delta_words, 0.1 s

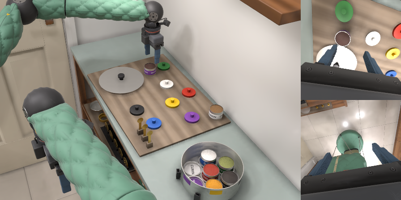R -224 714 588, 0 100 0, 45 0 -89, 110. L 14 853 1340, 0 100 0, 50 0 -87, 72. Base. Camera 975, 0 63 77, 100 -1 0

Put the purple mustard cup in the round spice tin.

R right 0 L left 9 down 13 away 29 cw 3 B500500500
